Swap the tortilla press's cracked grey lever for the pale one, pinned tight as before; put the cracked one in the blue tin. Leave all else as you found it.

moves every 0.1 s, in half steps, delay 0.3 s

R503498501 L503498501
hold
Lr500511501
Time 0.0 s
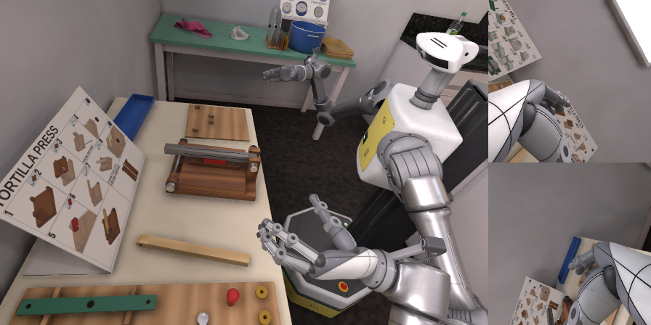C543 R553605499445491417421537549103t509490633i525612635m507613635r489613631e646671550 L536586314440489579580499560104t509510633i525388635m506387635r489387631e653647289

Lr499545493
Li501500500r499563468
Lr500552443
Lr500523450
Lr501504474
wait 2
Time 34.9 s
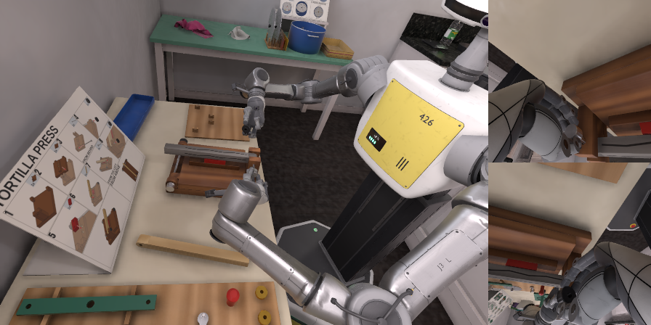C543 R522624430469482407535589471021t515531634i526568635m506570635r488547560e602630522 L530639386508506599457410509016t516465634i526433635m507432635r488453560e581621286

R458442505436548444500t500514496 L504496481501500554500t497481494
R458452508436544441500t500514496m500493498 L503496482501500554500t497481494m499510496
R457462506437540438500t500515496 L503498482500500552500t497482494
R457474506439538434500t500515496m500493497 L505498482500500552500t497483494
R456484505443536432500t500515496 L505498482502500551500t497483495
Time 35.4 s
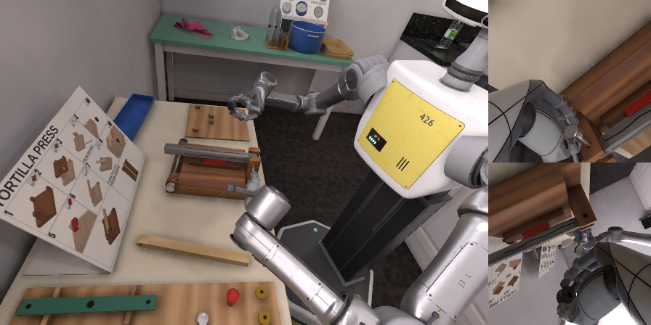C543 R506606432417472452540530413021t515531634i526568635m506570635r488547560e609641513 L530639381505509599510401509016t516465634i526432635m507432635r488453560e593623274

R457496499446532430500t500514496 L504498483503500550500t497484495m500509496
R461506494449530428500t500514496m500493498 L503500486503498546500t497484495
R463520490454530425500t500515496 L504500488500498538500t497484495i498506498
R464536488461532420500t500516496i498492498 L504498488501500531500t497484495
R468550483466532417500t500515496 L505498492501500516500t497484495
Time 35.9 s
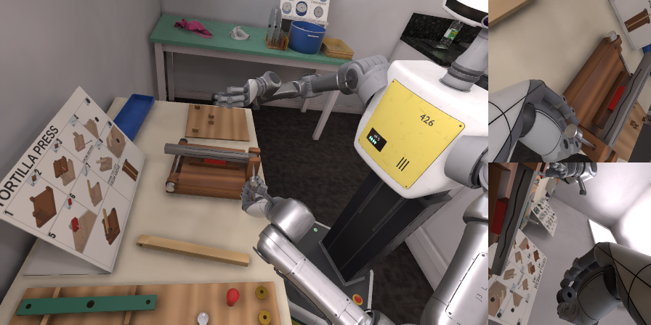C543 R494605434403518484509466406021t515531634i526568635m506570635r488547560e594613531 L530639377500510600553416508017t516465634i526432635m507432635r488453560e605628269

R474558478472534416500t500514496i498493498 L502500496t497487496i499505498m500508497
R487564475478536414500t500513497 Lt496489496i499504498m500507497
R496568472485536413500t500512497i499494498m500494498 Lt496489496
R505568471490532421500t500511497 Lt497487496i499506499m500508497
R509566470494528431500t500511497i499495498m500495498 Lt497484495i499507498m500509496
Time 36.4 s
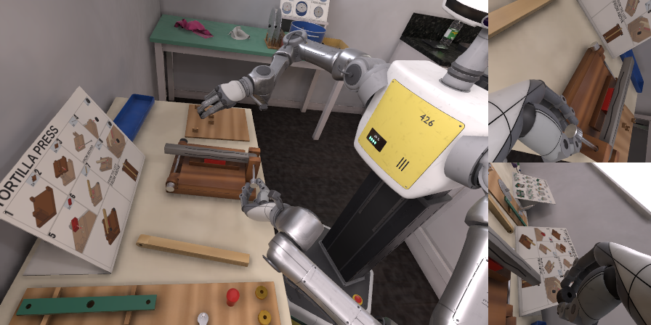C543 R487619430432573494457453423021t515531634i526568636m506570635r488547560e572585532 L530639375499510600564424508017t516465634i526432635m507432636r488453560e609630268

R509560477497520447500t500511497 Lt497483495
R509554485499514465500t500511497 Lt497483495
R507544493500508481500t500514496i499494498m500494498 Lt497483495
R505536497t500516495i499493498m500493497 Lt497483495
R502526499t500514496m500494497 Lt497483495m499510496
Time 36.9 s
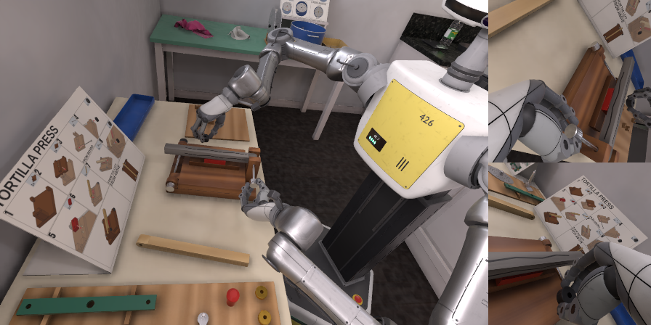C543 R489640423487599498419488442022t515531634i526568635m506570635r488547560e552584520 L530639376499509600564423508017t516465634i526432635m507432635r488453560e609630268

R502520499t499508498i499496499m500496499 Lt497484495
R502512499t500503500i500499500m500499500 Lt497484495
R502506499t500499500i500501500m500500501 Lt497484495
Lt497485495m500509496
Rt500499500i500501500m500501500 Lt497485495
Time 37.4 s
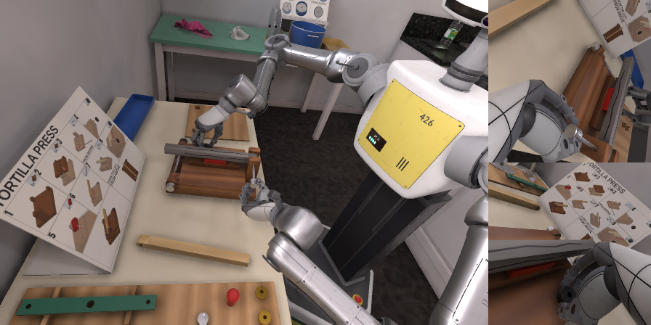C543 R490647423491600498418491443022t515531634i526568635m506571636r488547560e552589519 L530639376499509600564423508017t516465634i526432635m506432635r488453560e609630268

Rt500499500m500501499 Lt497485495
Rt500497500i500503500m500503499 Lt497485495
Rt499494500i500508500m500507500r500499503 Lt497485495
Rt499493500i499509500m500507500r501497507 Lt497484495
Rr501497507 Lt497484495
Rt500498500r500498507 Lt497484495m500510496
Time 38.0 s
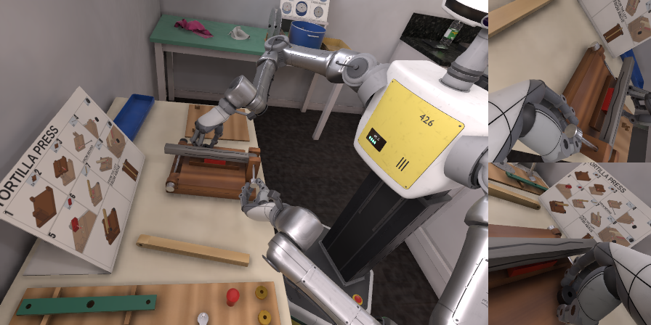C543 R490647423490600498418491443029t515528634i526571635m506574635r488547560e552589519 L530639376499509600564423508017t516465634i526432635m506432635r488453560e609630268

Lt497484495
R502488499r500500503 Lt497484495
R503476498 Lt497484495
R503464498 Lt497484495m500509496
R503456498 Lt497484495
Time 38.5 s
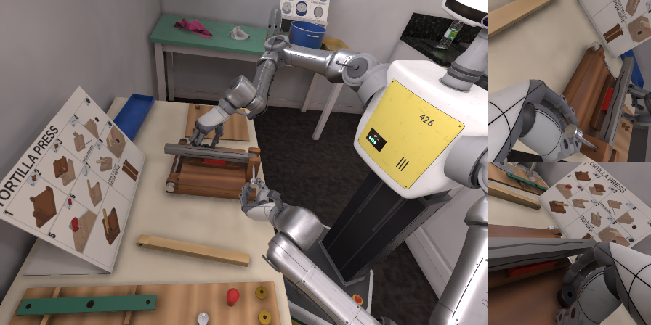C543 R490647423490600498418491443041t514522634i525579635m506580635r489543570e552589519 L530639376499509600564423508017t516465634i526432635m507432635r488453560e609630268

R504454495504496502500 Lt497485495
R503454493508490505500 Lt497485495
R504458488513482509500 Lt497484495
R507466481518476513500 Lt497484495
R508476476523470518500 Lt497484495
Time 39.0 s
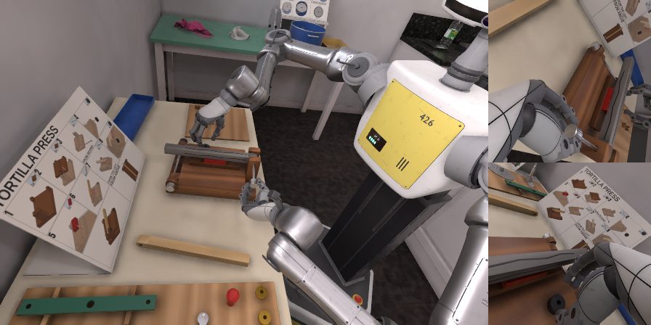C543 R490636422489599500420491440041t514522634i525579635m506580635r489543571e550582519 L530639376499509600564423508017t516465634i526432635m507432635r488453560e609630268

R509482473526464522500 Lt497484495
R509488470526460526500 Lt497484495
R511492472526460529500 Lt497484495
R511494472522458531500 Lt497484495
R512496474520458532500 Lt497484495
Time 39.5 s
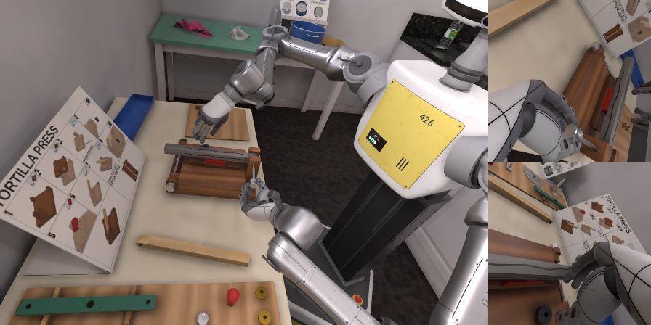C543 R491630417469594514442493419041t514522634i525579635m506580635r489543571e545580515 L530639376499509600564423508017t516465634i526432635m507432635r488453560e609630268

R513500475516460532500 Lt497484495
R511502476514460534500 Lt497484495
R509506477510464531500 Lt497484495
R507510481508468528500 Lt497484495
R506516487507474522500 Lt497484495
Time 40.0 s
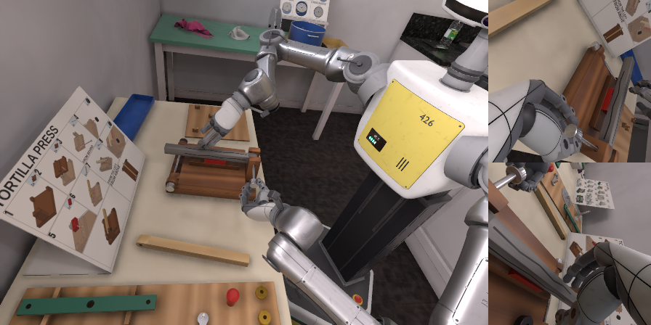C543 R492629410438578512477497403041t514522634i525579635m506580635r489543571e545584514 L530639375499509600564423508017t516465634i526432635m507432635r488453560e609630268

R506522491504482517500 Lt497484495
R506524494501490509500 Lt497484495
R503524498500494504500t500501500i500499500m501499500 Lt497484495
R502522499t501505500i500495500m501495500 Lt497484495
R502518499t501508500i500492500m500492500 Lt497484495
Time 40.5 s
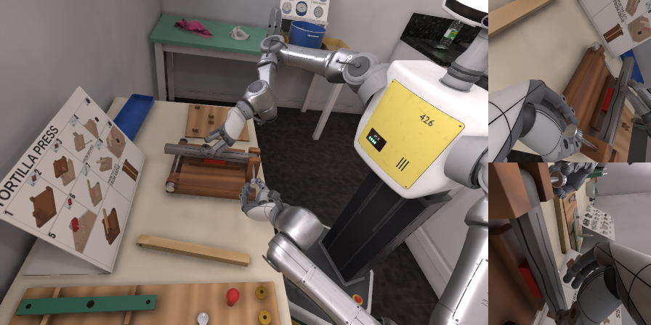C543 R492633406424565502497499400041t514522634i525579635m506580635r489543571e547589515 L530639375499509600564423508017t516465634i526432635m507432635r488453560e609630268

R502508499t502510500i500490500m500490500 Lt497484495
Rt502510500i500492500 Lt497484495
Rt500504499i500498499m500498499 Lt497484495
Rt501512496i499495498m499495497r500500497 Lt497484495
R502498499t502522492i498489496m499490495 Lt497484495
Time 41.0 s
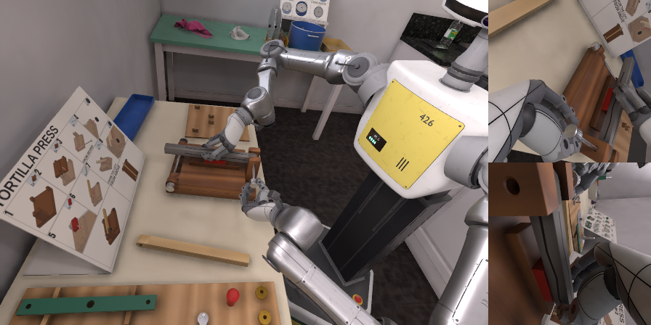C543 R492638406423564500499500400023t515531634i525570636m507571636r489543571e548593515 L530639375499509600564423508017t516465634i526432635m507432635r488453560e609630268

R502488499t502523491i498488496m499489495r500500497 Lt497484495
R503476498t502524491i498486496m500487495r500500497e491480496 Lt497484495
R503462501t502524491r500500497e490466499 Lt497484495
R499454503500502500500t502524492r500500497 Lt497484495i498507498
R489452509500508500500t502524491r500501497 Lt497484495
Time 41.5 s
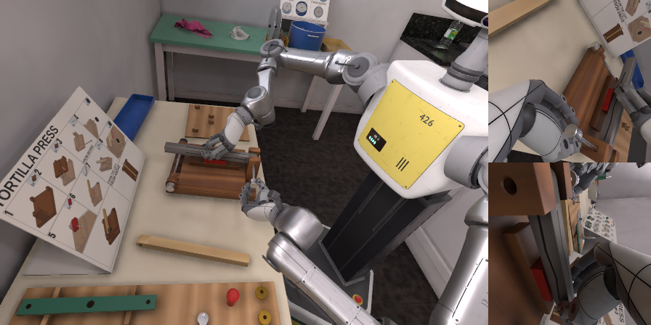C543 R492636406423564500499500400019t516534633i525570635m506570634r489544568e548593515 L530639376499509600564423508017t516465634i526432635m507432635r488453560e609630268

R479454518500514500500t502524491r500501497 Lt497484495
R461460532498522501500t502525491r500501497 Lt497484495
R447470543498530501500t502525491r500501498 Lt497484495
R433482555498538501500t501525491 Lt497484495
R422490564500544500500t501525491r500502499 Lt497484495
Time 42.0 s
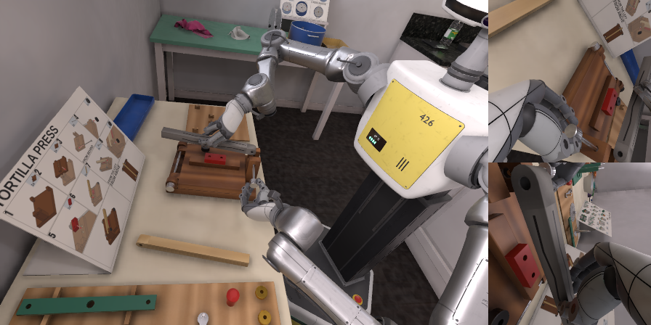C543 R487625411424564508489499401019t516533633i525569635m507569634r489545562e547583516 L530639375499509600564423508017t516465634i526432635m507432635r488453560e609630268

R415498568500548500500t501524491 Lt497484495
R415502568499548503500t501525491 Lt497484495
R414508569499548503500t501525491e478520476 Lt497484495
R414512569499548503500t501525491e473522470 Lt497484495
R414516569499548503500t501525491e470526464 Lt497484495
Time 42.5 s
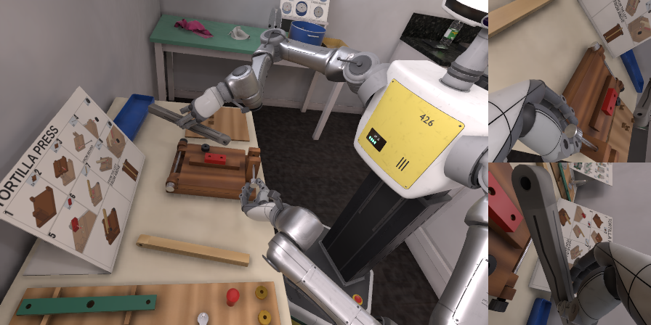C543 R466623428432565535452498412019t516533633i525569635m507569634r489547560e544584514 L530639376499509600564423508017t516465634i526432635m507432635r488453560e609630268

R415520568499548503500t501524491 Lt497484495
R415524568501546502500t501524491 Lt497484495
R415528568501546502500t501525491m499488496 Lt497484495
R415532568500546504500t501525491 Lt497484495
R415536568500544504500t501525491 Lt497484495
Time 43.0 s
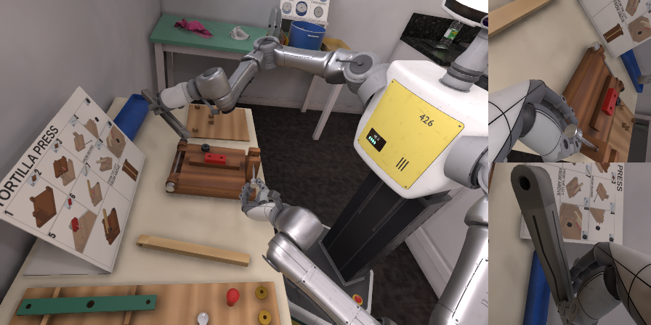C543 R443629448453565560420497440019t516533633i525569635m507569634r489547560e537590505 L530639376499509600564423508017t516465634i526432635m507432635r488453560e609630268

R417540567502544503500t501524491e457530421 Lt497484495
R418542564502542503500t501524491 Lt497484495
R425540557502538503500t501524491 Lt497484495
R435538551500534504500t500525491 Lt497484495
R449530542500528504500t500525491 Lt497484495
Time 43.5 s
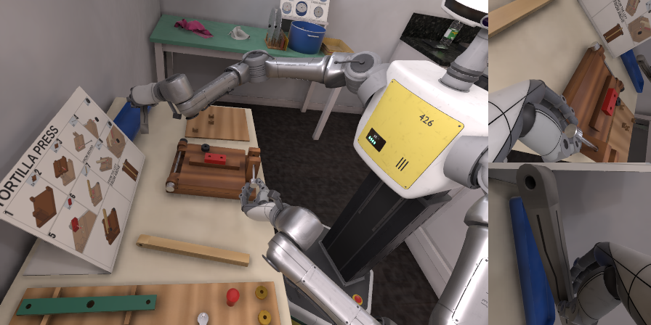C543 R424638465477565573404497473019t516533633i525569635m507569635r489547560e530597492 L530639376499509600564423508017t516465634i526432635m507432635r488453560e609630268

R461524532501520502500t500524491 Lt497484495
R480510517501510502500t500524491 Lt497484495
R496500505t500524491 Lt497484495
Rt500524491 Lt497484495
Rt500524491 Lt497484495
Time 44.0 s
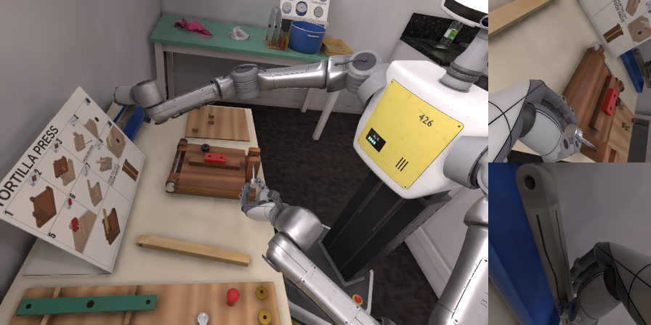C543 R409648477498565576400496500019t516533633i525569635m507569635r489547560e520601466 L530639376499509600564423508017t516465634i526432635m507432635r488453560e609630268

Rt500524491 Lt497484495
R503498498501500502500t500524491i499487496 Lt497484495
R503502498500500500500t500524491 Lt497484495
R505514497497500495500t500524491 Lt497484495
R504526495496500493500t500524491 Lt497484495
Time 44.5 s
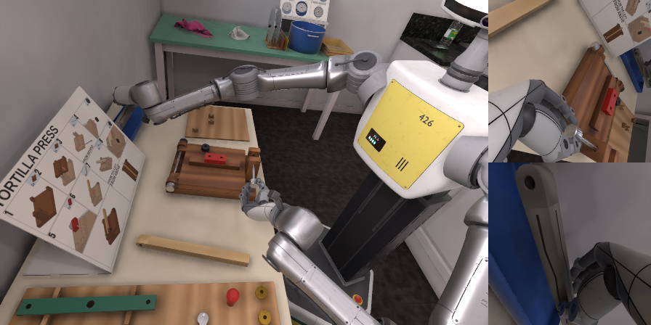C543 R409647477497564576400495500019t516533633i525569635m507569635r489547560e520601464 L530639376499509600564423508017t516465634i526432635m507432635r488453560e609630268

R504534495497500492500t500524491 Lt497484495
R504536495498500494500t500524491 Lt497484495
R505530497t499524491 Lt497484495
R505520497t499514496i499493498m500493498 Lt497484495
R506510498t500501500i500499500m500499500 Lt497484495
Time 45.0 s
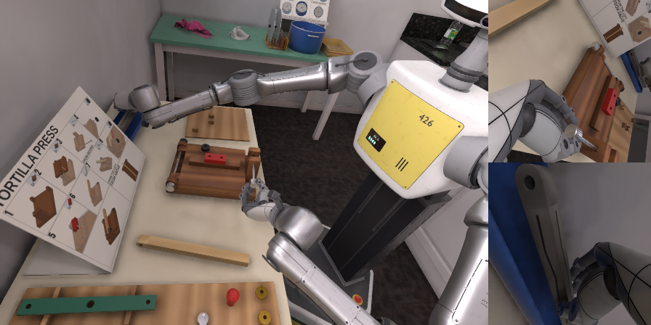C543 R409655476500566575400500500019t516533633i526569635m507569635r489547560e519603458 L530639376499509600564423508017t516465634i526432635m507432635r488453560e609630268

R507502500t500499500i500501500m500501500 Lt497484495
R507500500 Lt497484495
Rt500500499i500501500m500501500 Lt497484495
Ri500502500m500501500 Lt497484495
Rt500497500i500505500m500504500 Lt496484495
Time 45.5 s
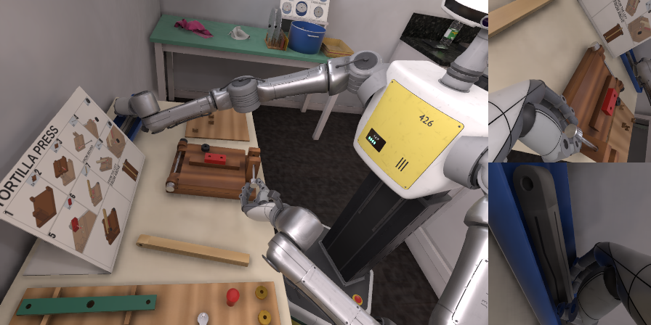C543 R408659476501566575400501500023t515531634i526570636m507570635r489547560e519605450 L530639375499509600564423508017t516465634i526432635m507432635r488453560e609630268

Rt499497500i500506500 Lt496484495
R509494499i500506500 Lt496484495
R509486499 Lt496484495
R508474502r500499502 Lt496484495
R511462498i500499500m500501500r500498505 Lt496484495
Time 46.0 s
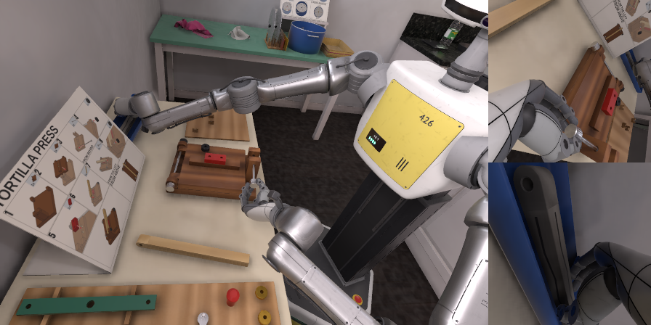C543 R408660476500566575400501500030t515528633i525574635m507574635r489547560e519605448 L530639375499509600564423508017t516465634i526432635m507432635r488453560e609630268

R513454494497498499500t499497501i500500501m500503500r500499506 Lt496484495
R520450480492494498500t499496501i500502500m500504500r500499506 Lt496484495
R530450469487488499500r500499505 Lt496484495i499507498
R543452451482482497500r500498504e522484586 Lt496484495
R555458437476476496500t500499500e525484584 Lt496484495m500510496
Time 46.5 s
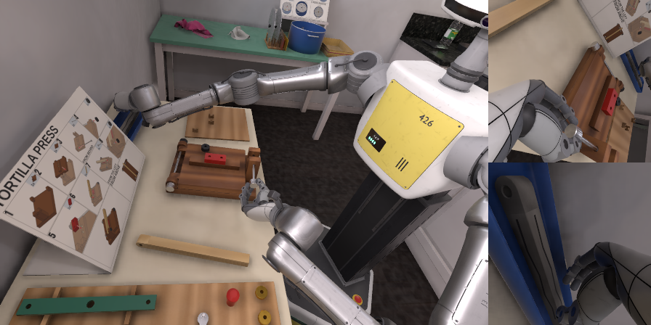C543 R409652475499567574400501499035t514526634i525577636m507576635r489545566e520603459 L530639375499509600564423508017t516465634i526432635m507432635r488453560e609630268

R565464423472472494500e528490574 Lt496484495
R568470414469470492500r500500501e527494561 Lt496485495
R570476408467468490500e523496547 Lt496485495
R568478406469468489500e518494536 Lt496485495
R566482406470468486500 Lt496485495
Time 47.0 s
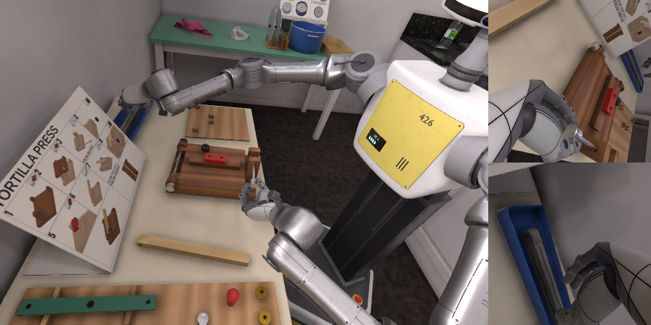C543 R422642459487580559402501478039t514523634i525579635m507579635r489543571e526600483 L530639376499509600564423508017t516465634i526432635m507432635r488453560e609630268

R565486404471468485500 Lt496484495
R562490401470468483500 Lt496484495
R560494400472470482500 Lt496484495
R560496400474470481500 Lt496484495
R559498399477470482500 Lt496485495
